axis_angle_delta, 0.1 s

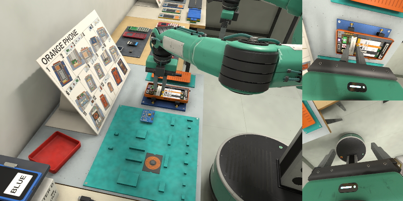R 439 -105 959, 0 0 -100, 0 -100 0, 110. L 616 260 856, 1 0 -100, -99 -15 0, 20. Base. Camera 423 982 1406, 23 -73 -64, -94 -34 6

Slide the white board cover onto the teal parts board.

right position: 0.0 0.0 0.0
left position: 0.1 0.0 -0.6; rotation: -0.05 -0.22 0.98 0.1
base: 0.0 0.0 0.0
